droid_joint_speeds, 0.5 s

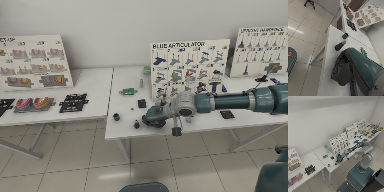R joints 99 60 -124 129 75 -31 2, 384 -80 -4, 0 0 -100, 35 94 0, 4, tips 18 32 106, 18 59 107, 6 44 71, -10 40 63, -21 39 58. Torso joints 559. Base. Head -6 49. Camera 130 -11 518, 65 -6 -75, -10 -100 0

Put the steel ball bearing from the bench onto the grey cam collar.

[0.01, 0.01, 0.00, 0.01, 0.02, -0.01, -0.01, 0.99, 0.000, 0.000, 0.000, 0.000, 0.000, 0.000, 0.000, 0.000, -0.003, 0.000, 0.001, -0.002, 0.000, 0.000, -0.003, 0.000, 0.000, 0.000, 0.000, 0.00, 0.00]
